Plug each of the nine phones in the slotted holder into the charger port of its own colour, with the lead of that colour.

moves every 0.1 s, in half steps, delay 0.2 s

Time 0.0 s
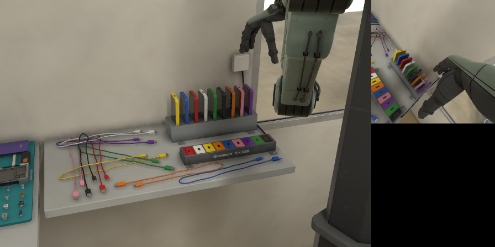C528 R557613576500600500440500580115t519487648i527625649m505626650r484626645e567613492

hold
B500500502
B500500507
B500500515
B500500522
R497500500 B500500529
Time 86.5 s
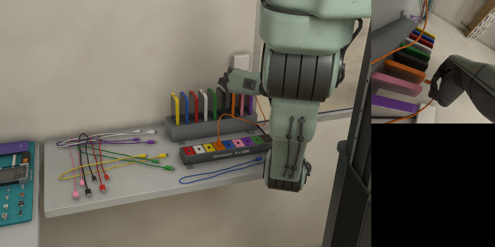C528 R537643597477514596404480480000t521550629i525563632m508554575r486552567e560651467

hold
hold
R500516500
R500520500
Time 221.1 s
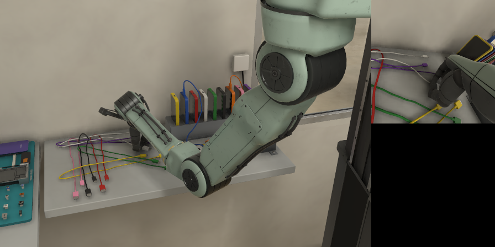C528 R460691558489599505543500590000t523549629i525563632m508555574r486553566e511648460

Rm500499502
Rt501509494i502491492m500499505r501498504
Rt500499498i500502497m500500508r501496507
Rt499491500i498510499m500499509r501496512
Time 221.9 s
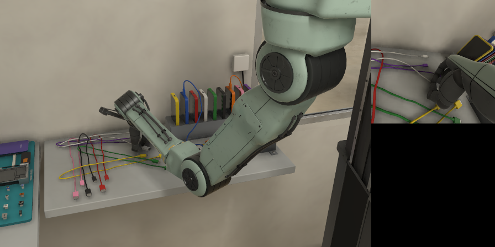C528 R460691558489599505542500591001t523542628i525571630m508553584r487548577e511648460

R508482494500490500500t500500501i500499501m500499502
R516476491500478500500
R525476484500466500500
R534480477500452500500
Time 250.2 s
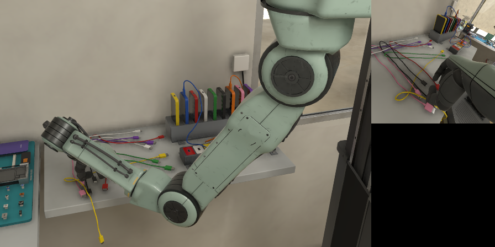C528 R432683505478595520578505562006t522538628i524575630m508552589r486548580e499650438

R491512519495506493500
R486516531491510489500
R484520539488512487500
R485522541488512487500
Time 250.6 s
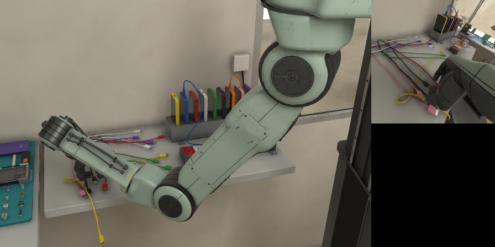C528 R431685508482597518581504559006t522538628i524575630m508552589r486548580e496648440

R489524533491510489500
R493520520494508492500
R498514509
R503510503
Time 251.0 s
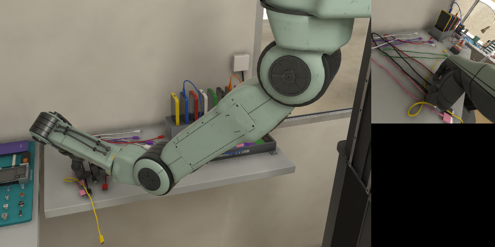C528 R428690516493599511586501552006t522538628i524575630m508552589r486548580e485637449

R509510502
R507506504t500501500
hold
Ri500498500r500500499
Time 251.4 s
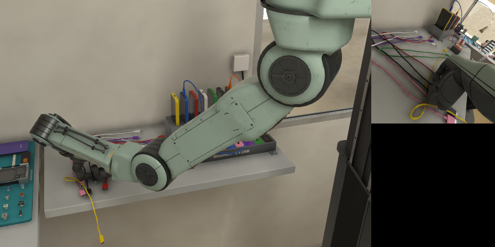C528 R429692517493599511586500551006t523538628i524574630m508552589r486548580e484635450

Rt500504498i501496498m500500497r500500497
Rt500507497i501494497m500500496r500500496
Rt500506498i501495498
Rt500498502i499504502m500500503r500500502
Rt500497503i499503503
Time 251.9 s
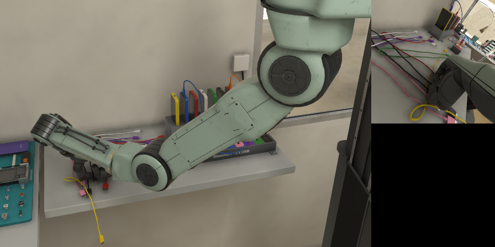C528 R429692517493599511586500551002t522541627i524571629m508552587r486549577e484636450

Rt500500502i500499502
Rt499504501
R500504500i501496501
Rt500504500i501495500
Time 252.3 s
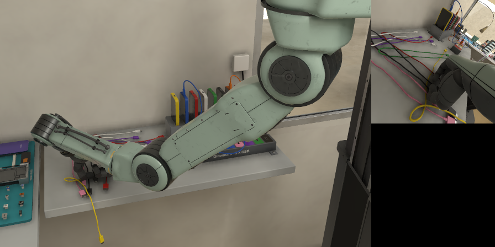C528 R429692517493599511586500551001t523541628i524571630m508552589r486548579e484636450

Rt500504500
Ri500495500
Rt500503500i500496500
Rt500504500i500496500
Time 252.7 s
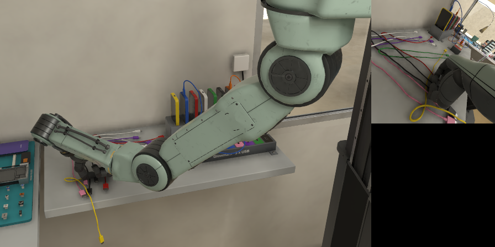C528 R429692517493599511586500551000t522546628i525566630m508552590r486549579e484636450

Rt500499500i500495499
Rt501505497i501495497
Rt503517490i504484489m500500497r500500497
Rt505527482i506476481m500499496
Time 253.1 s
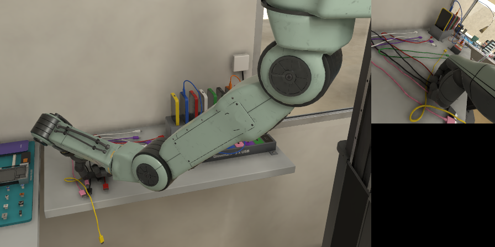C528 R429692517493599511586500551000t522547629i525564631m508552590r486549579e484636450

Rt506530479i507473478r500500496
Rt505528480i506474479m500500496r500500497
Rm500500496r500500497
Rm500500496r500501497
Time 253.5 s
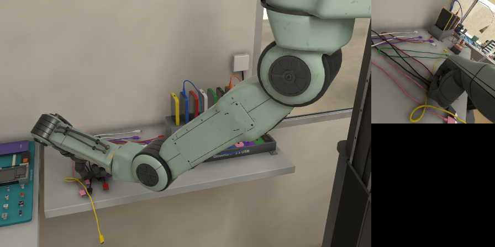C528 R429692517493599511586500551000t523548628i525562630m508552586r486549576e484636450

Rt505528480m500500496r500501497
Ri506474479m500500496r500501497
Rm500500496r500501497
Rm500501497r500501497
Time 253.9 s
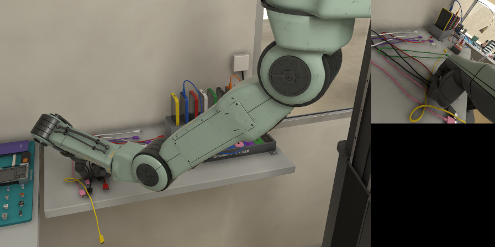C528 R429692517494599511586500551000t523549628i525562630m508552581r486549572e484636450

Rm500501498r500501497
Rm500501498r500501498
R500496500m500501498
R500488500m500501499
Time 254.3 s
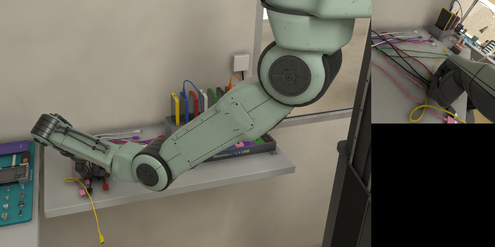C528 R429692517494599511586500551000t523549628i525562630m508553577r486551569e484636450

R500476500
R501468499t504525483i505476482m500501499r500501499
R501478499t504522486i505479485m500501498r500501498
Rt503518489i504482488m500501497r500501497
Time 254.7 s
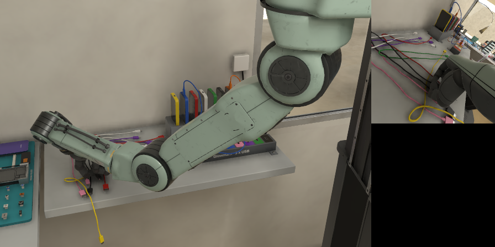C528 R429689517494599511586500551000t523549628i525562630m508554576r486551568e484636450

Rt502514492i503486491r500501498
Rm500500501r500501500
Rr500500501
hold
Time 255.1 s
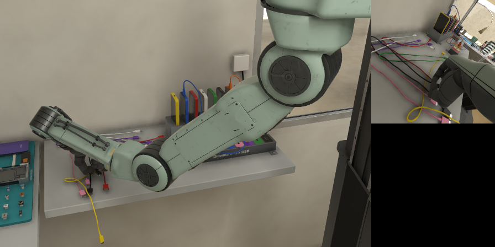C528 R430687517494599511586500551000t522548628i525562631m508555573r486552565e484636450

R500498500r500499501
R499492504500498500500m500499501
R496482510500494500500
R495468517500488500500
